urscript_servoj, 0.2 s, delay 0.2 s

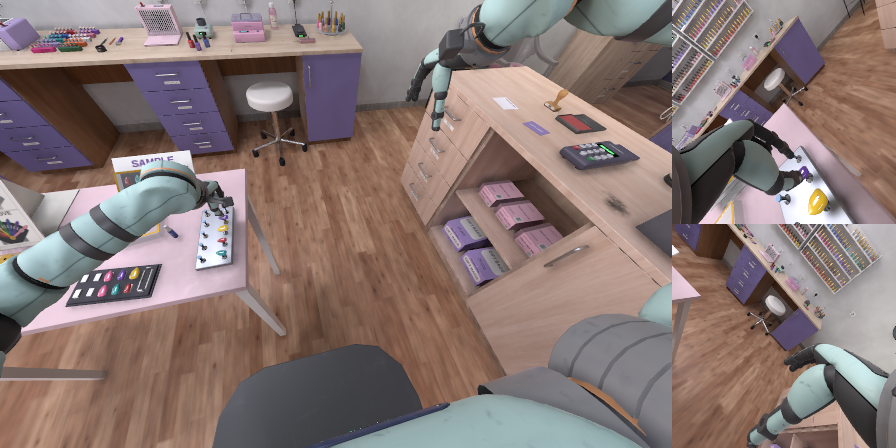R joints 127 90 -99 117 -115 79 -147, 500 -267 322, 0 0 -100, 100 0 0, 81, tips 13 -10 103, 18 89 104, 3 90 105. L joints 55 48 -46 105 64 -95 87, 563 171 69, 0 0 -100, -100 0 0, 9, tips 13 -24 104, 18 -54 106, 5 -37 58. Torso joints 217. Base. Camera 151 -19 529, 55 -16 -82, -23 -97 4
servoj([2.2216, 1.5757, -1.7224, 2.0420, -1.9995, 1.3799, -2.5697]) # right
rq_move(0) # right
set_thumb([0.013, -0.010, 0.103]) # right
set_index([0.018, 0.089, 0.104]) # right
set_middle([0.003, 0.090, 0.105]) # right
servoj([0.9685, 0.8431, -0.7970, 1.8352, 1.1226, -1.6647, 1.5217]) # left
rq_move(227) # left
set_thumb([0.013, -0.024, 0.104]) # left
set_index([0.018, -0.054, 0.106]) # left
set_middle([0.005, -0.037, 0.058]) # left
set_torso([0.217])
set_base([0.000, 0.000, 0.0000])

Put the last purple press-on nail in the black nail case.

servoj([0.9452, 0.8390, -0.8031, 1.8241, 1.0836, -1.6248, 1.5003]) # left
rq_move(217) # left
set_thumb([0.013, -0.022, 0.104]) # left
set_index([0.013, -0.057, 0.106]) # left
set_middle([0.005, -0.037, 0.062]) # left
